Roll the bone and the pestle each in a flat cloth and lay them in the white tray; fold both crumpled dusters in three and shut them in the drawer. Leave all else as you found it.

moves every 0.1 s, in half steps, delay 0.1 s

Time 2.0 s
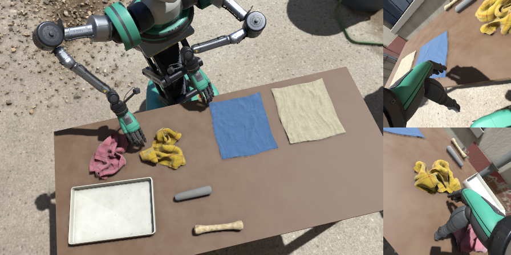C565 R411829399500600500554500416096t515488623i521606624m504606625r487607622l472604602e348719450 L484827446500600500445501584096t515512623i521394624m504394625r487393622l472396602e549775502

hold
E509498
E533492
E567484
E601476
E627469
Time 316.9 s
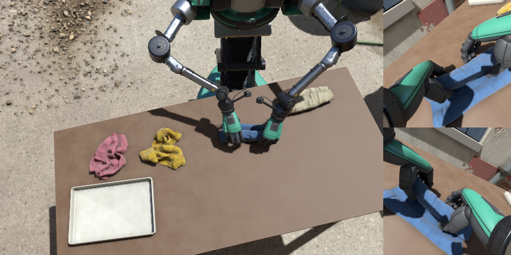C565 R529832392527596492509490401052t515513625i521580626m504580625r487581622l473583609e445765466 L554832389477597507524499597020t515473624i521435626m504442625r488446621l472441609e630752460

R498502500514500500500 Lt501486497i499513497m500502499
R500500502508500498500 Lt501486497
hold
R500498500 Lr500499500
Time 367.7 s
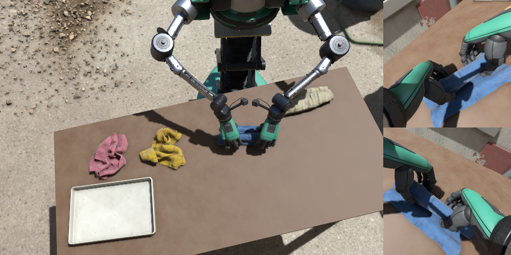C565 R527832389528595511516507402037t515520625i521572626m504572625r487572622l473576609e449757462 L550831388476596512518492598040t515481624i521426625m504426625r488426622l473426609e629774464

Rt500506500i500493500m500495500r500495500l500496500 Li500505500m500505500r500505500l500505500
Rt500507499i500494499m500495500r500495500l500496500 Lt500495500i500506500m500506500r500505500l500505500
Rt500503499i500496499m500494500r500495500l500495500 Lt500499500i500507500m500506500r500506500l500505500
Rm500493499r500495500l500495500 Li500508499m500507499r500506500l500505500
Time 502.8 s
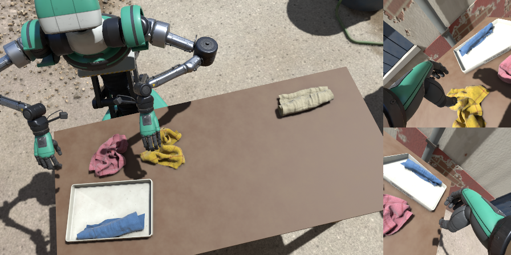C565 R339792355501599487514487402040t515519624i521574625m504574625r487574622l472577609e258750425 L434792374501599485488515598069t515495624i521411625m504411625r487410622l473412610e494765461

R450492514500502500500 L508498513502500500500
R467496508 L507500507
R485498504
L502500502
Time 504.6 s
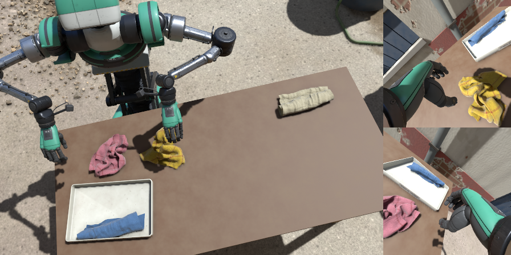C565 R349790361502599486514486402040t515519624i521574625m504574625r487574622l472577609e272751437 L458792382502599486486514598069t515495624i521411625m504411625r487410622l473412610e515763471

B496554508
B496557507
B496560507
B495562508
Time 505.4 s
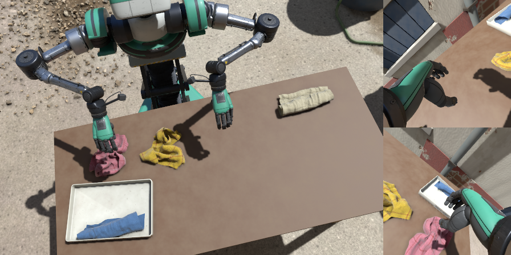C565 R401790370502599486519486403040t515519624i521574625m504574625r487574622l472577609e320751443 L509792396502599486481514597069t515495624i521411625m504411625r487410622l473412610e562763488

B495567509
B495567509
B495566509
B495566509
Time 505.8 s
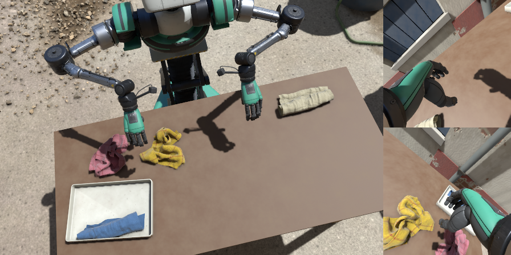C565 R431790377503599486521486403040t515519624i521574625m504574625r487574622l472577609e348751447 L538792405502599486479514597069t515495624i521411625m504411625r487410622l473412610e589763498

B496564508
B496561508
B496558508
B496555508
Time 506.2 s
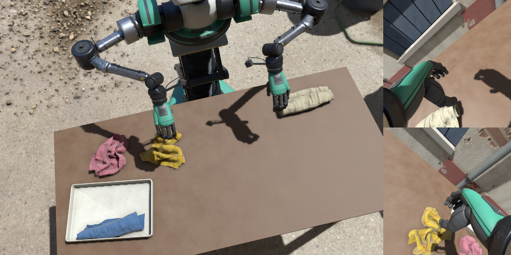C565 R459790383503599486523486404040t515519624i521574625m504574625r487574622l472577609e375751452 L566792414503599486477514596069t515495624i521411625m504411625r487410622l473412610e614763508

B496552507
B496548506
B497544506
B498539505
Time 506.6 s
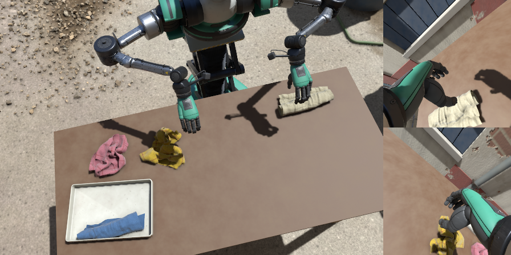C565 R482790389503599486525486404040t515519624i521574625m504574625r487574622l472577609e397751456 L588792422503599486475514596069t515495624i521411625m504411625r487410622l473412610e635763517

B498534505
B498529504
B498524503
B498519502
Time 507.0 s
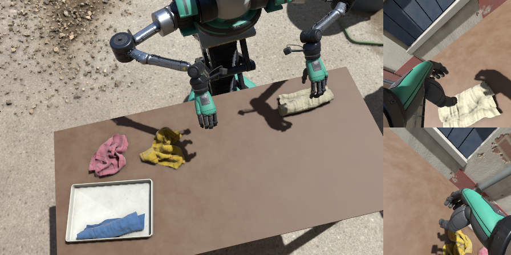C565 R498790393503599487527486405040t515519624i521574625m504574625r487574622l472577609e411751459 L604792428503599486473514595069t515495624i521411625m504411625r487410622l473412610e648763524

B499513502
B500508501
hold
hold
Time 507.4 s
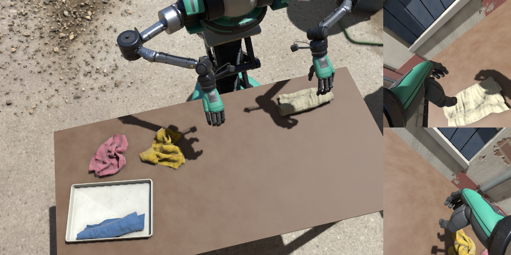C565 R504790396503599486527486405040t515519624i521574625m504574625r487574622l472577609e417751460 L610792431503599486473514595069t515495624i521411625m504411625r487410622l473412610e654763526

hold
hold
hold
hold
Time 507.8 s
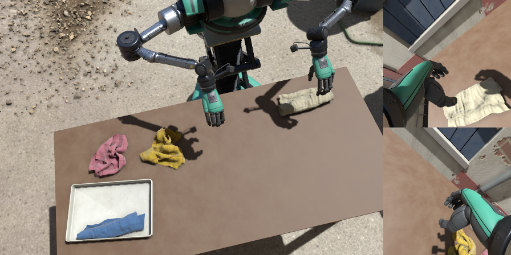C565 R504790395504599487527486405040t515519624i521574625m504574625r487574622l472577609e417751461 L609792430503599486473514595069t515495624i521411625m504411625r487410622l473412610e654763526

hold
hold
L500506500t500501500i500499500m500499500r500499500l499495499
L500514500502500501500t500507500i500493500m500493500r500493500l500494498
L501530502504500501500l500493497
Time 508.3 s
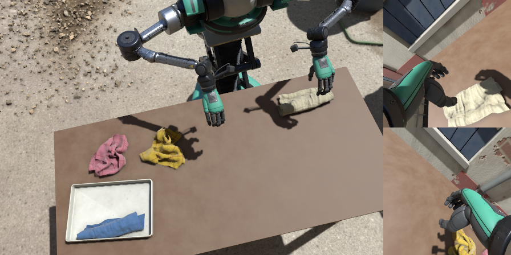C565 R504790395504599487527486405040t515519624i521574625m504574625r487574622l472577609e417751461 L609792430503599486473514595069t515495624i521411625m504411625r487410622l473411609e654763526

L501544502506500502500i500495500l500494498
L504558501508500502500
L504566501510500503500
L503570503510500503500
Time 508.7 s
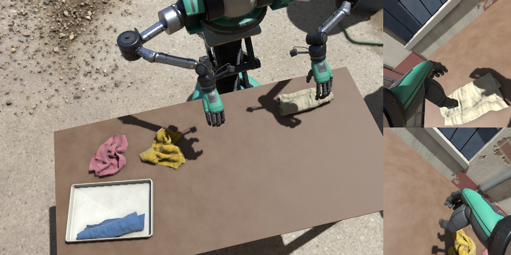C565 R504790395504599487527486405040t515519624i521574625m504574625r487574622l472577609e417751461 L610800430502599490473510596083t515502624i521404625m504404625r487404622l473404606e654765527

L503568503510500503500
L504562501508500502500
L502552501
L499542502502500499500
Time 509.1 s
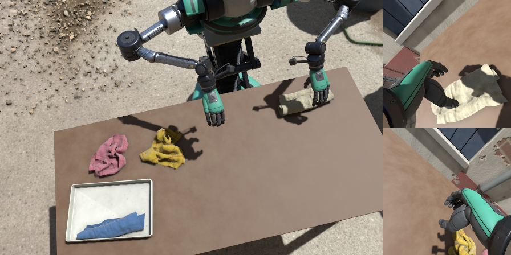C565 R504790395504599487527486405040t515519624i521574625m504574625r487574622l472577609e417751461 L611814431500600497473503596083t515502624i521404625m504404625r487404622l472403606e653769527

L499534502
L499530502502500501500
L499528502
L499526502
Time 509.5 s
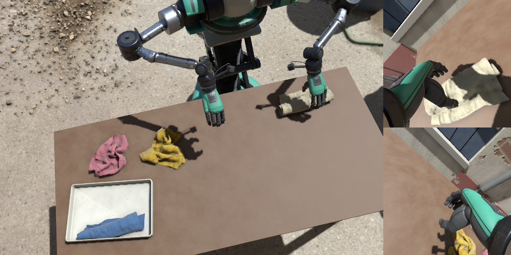C565 R504790395504599487527486405040t515519624i521574625m504574625r487574622l472577609e417751461 L611822431501600498473502596083t515502624i521404625m504404625r487404622l472403606e653771527

L499526502
L500526500
L499526502
L499524502
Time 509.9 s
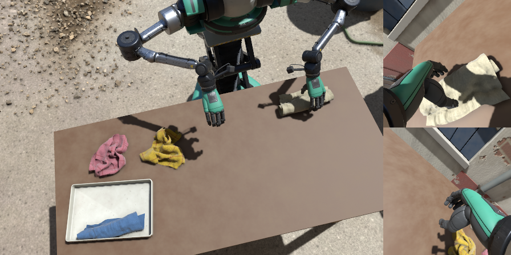C565 R504790395504599487527486405040t515519624i521574625m504574625r487574622l472577609e417751461 L611827431500600499473502596083t515502624i521404625m504404625r487404622l472403606e652773527

L499518502
L500512500
L500508500
hold
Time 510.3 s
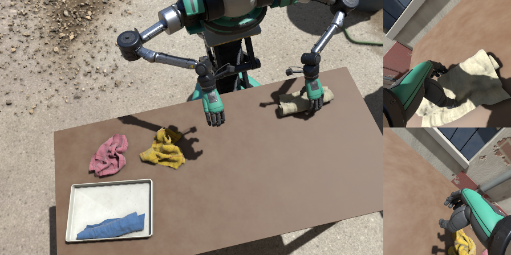C565 R504790395504599487527486405040t515519624i521574625m504574625r487574622l472577609e417751461 L611831432501600499473502596083t515502624i521404625m504404625r487404622l472403606e652774527

hold
hold
Lt500494500i500506500m500505500r500505500l500501501
hold
Lt500494500i500506500m500505500r500505500l500503501
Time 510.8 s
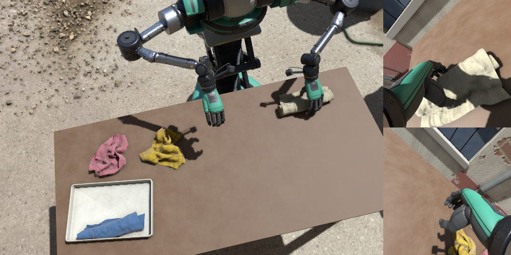C565 R504790395504599487527486405040t515519624i521574625m504574625r487574622l472577609e417751461 L611832432501600499473502596081t515501624i521405625m504405625r487405622l472403606e652774527

Lt500494500i500506500m500505500r500505500l500505502
Lt500494500i500506500m500505500r500505500l500506502
Lt500495500i500506500m500505500r500505500l500506501
Lt500495500i500506500m500505500r500505500l500503500
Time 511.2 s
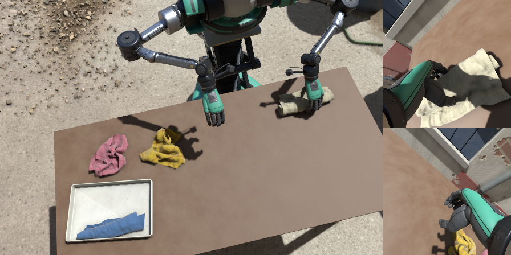C565 R504790395504599487527486405040t515519624i521574625m504574625r487574622l472577609e417751461 L611832432501600498473502596065t515493624i521414625m504412625r487412621l473411609e652774527

Lt500495500i500505500m500505500r500505500l499500499
Lt500495500i500505500m500505500r500505500l499497498
Lt500496500i500505500m500505500r500505500l499497498
Lt500496500i500505500m500505500r500505500l499497498
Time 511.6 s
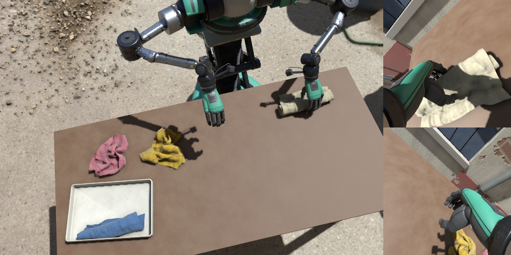C565 R504790395504599487527486405040t515519624i521574625m504574625r487574622l472577609e417751461 L611832432501600498473502596052t515487624i521420625m504418625r487418621l474417611e652774527

Lt500496500i500505500m500505500r500505500l499492498
Lt500496500i500505500m500505500r500505500
Lt500496500i500505500m500505500r500505500
Lt500496500i500504500m500505500r500505500
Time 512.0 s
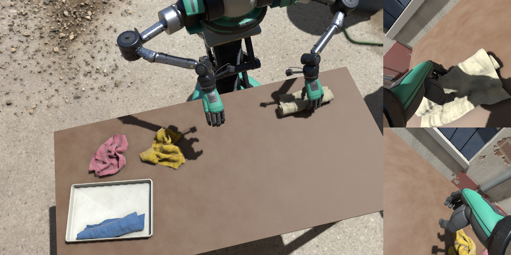C565 R504790395504599487527486405040t515519624i521574625m504574625r487574622l472577609e417751461 L611832432501600498473502596042t515482624i521427625m504425626r487424622l473412610e652774527

Lt500496500i500505500m500505500r500505500
Li500505500m500506500r500505500
Lt500497500i500505500m500506500r500505500
Lt500496500i500505500m500506499r500505500
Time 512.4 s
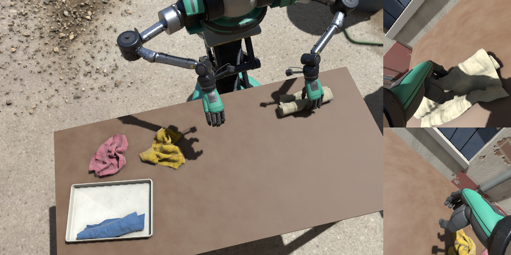C565 R504790395504599487527486405040t515519624i521574625m504574625r487574622l472577609e417751461 L611832432501600498473502596032t515479624i521432625m504430626r487430622l472410609e652774527

Li500505500m500506499r500505500
Lt500495500i500506500m500506500r500505500
Lt500498500i500507500m500505500r500505500
Lt500499499i500508499m500506499r500505500
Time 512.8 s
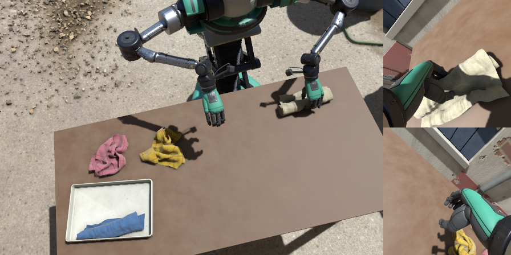C565 R504790395504599487527486405040t515519624i521574625m504574625r487574622l472577609e417751461 L611832432501600498473502596028t515479625i521435626m504436626r487436622l472410609e652774527

Lt500498499i500509499m500507499r500506500
Li500510499r500506500
Lt501497500i500507499m500506499r500506500
Lt501497500i499503498m500507499r500507499
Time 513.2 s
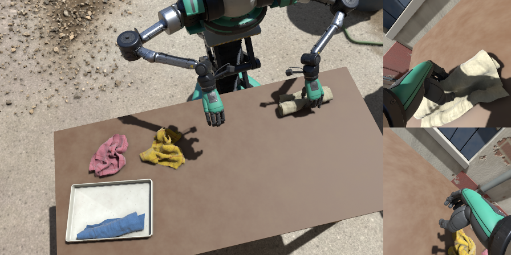C565 R504790395504599487527486405040t515519624i521574625m504574625r487574622l472577609e417751461 L611832431501600498473502596028t514484625i522440627m504441626r487442622l472410609e652774527

Lm500507499r500507499
Lm501507499r500507499
Li500501500m501507499r500507499
Lt500490499i500502499m501503498r501504499
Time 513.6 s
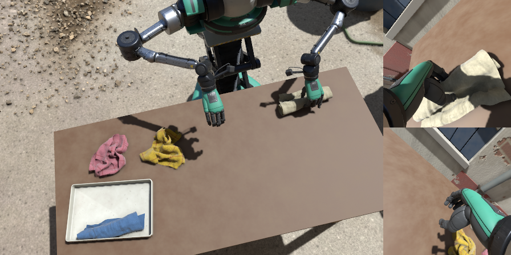C565 R504790395504599487527486405040t515519624i521574625m504574625r487574622l472577609e417751461 L611832432501600499473502596028t515487625i521443625m503445627r487447623l472410609e652774527

Lt500481497i500506498m500505497
Lt501472495i500510496m500507496r501504498l501501500
Lt501471494i499511496m501509496r501505497
hold
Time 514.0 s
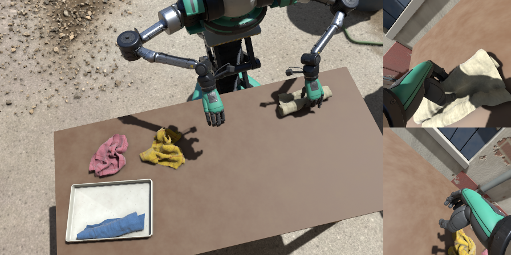C565 R504790395504599487527486405040t515519624i521574625m504574625r487574622l472577609e417751461 L611832432501600499473502596027t516486625i521443625m503445627r487448623l472410609e652774527

Ll500502501
Li500512496
Lr501504498
Ll501499500
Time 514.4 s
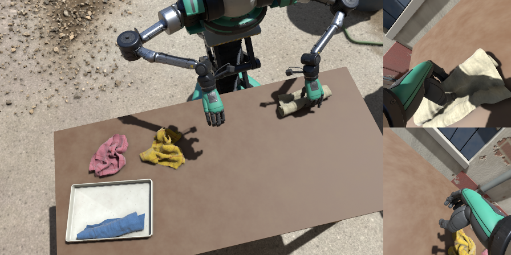C565 R504790395504599487527486405040t515519624i521574625m504574625r487574622l472577609e417751461 L611832432501600499473502596027t518486625i520443625m505445627r487448622l472412609e652774527

Lt499475495i500511496m500509496
Lt498482498i500508498m500507497r500503499l500498499
Lt498484498i500507498
hold
Lm500507497
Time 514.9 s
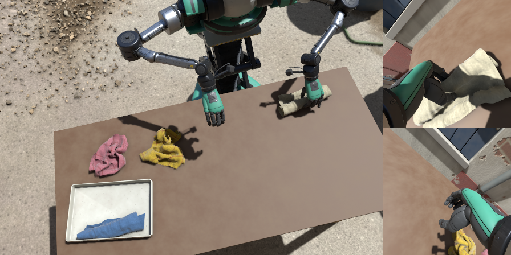C565 R504790395504599487527486405040t515519624i521574625m504574625r487574622l472577609e417751461 L611832432500600498473502596027t518486625i522442626m504445627r487448622l472413610e652774527

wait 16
L500498500
L500496500
L500490500
L500484500
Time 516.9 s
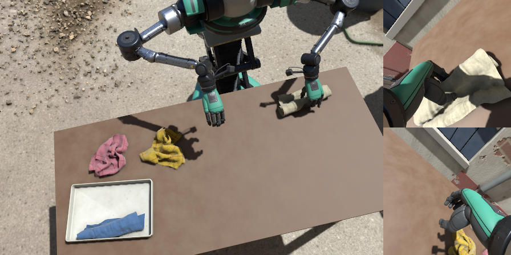C565 R504790395504599487527486405040t515519624i521574625m504574625r487574622l472577609e417751461 L611831432500600499473501596027t518486625i522442626m504445627r487448622l472413610e652774527

L500476500e504484499
L500474500
L500470500t498482497i499508497
L499472502t498480497i499509497m500508497r501503498
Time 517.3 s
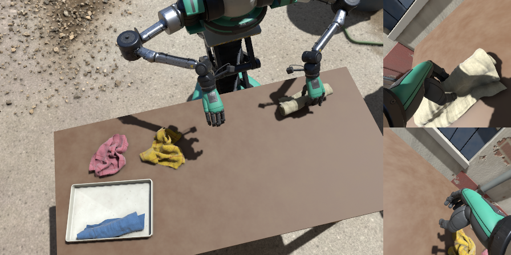C565 R504790395504599487527486405040t515519624i521574625m504574625r487574622l472577609e417750461 L611827432501600498473502596027t518486625i522442626m504445627r487448622l472413610e652772527

L500474500t499477496i499510496m500508496
L500480500t499475496i499511496m501509496
L500486500t499473494i499513495
L500490500t499471494i499514495m501510495
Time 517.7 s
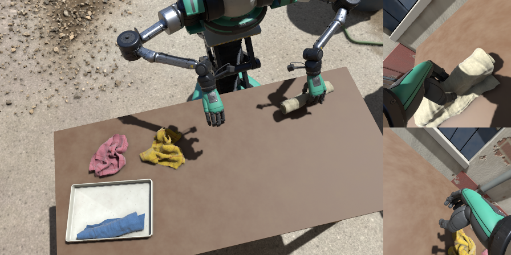C565 R504790395504599487527486405040t515519624i521574625m504574625r487574622l472577609e417750461 L611823432500600498473502596026t518486625i521442626m504446627r488449622l472413610e653771527

L500494500
hold
hold
Lt499471494
L498496499
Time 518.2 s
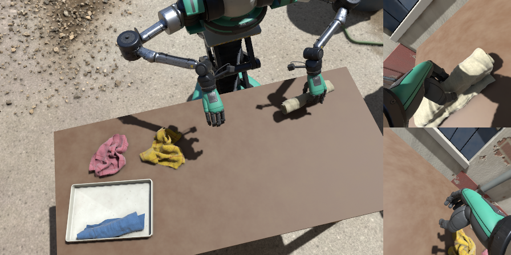C565 R504790395504599487527486405040t515519624i521574625m504574625r487574622l472577609e417750461 L611822432501600498473502596026t518485625i521442626m503446627r488449622l472412610e653770527

L496490499
L495478496i499515494
L491466493
L487454488
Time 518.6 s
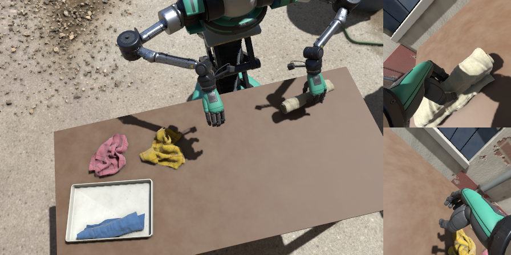C565 R504790395504599487527486405040t515519624i521574625m504574625r487574622l472577609e417750461 L610819431500600498473502596026t518485625i520442626m503446627r488449622l472412610e653770526

L480446484
L477446479
L472450474
L468460464498500499500
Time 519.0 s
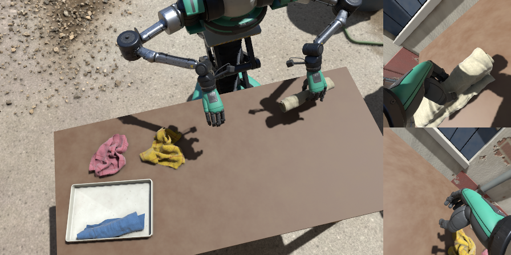C565 R504790395504599487527486405040t515519624i521574625m504574625r487574622l472577609e417750461 L606809428500600498473502596026t518485625i520442626m503446627r488449622l472412610e652770521

L462470456
L460476451498500499500
L458478451498500499500
L458480451496500499500e472502438
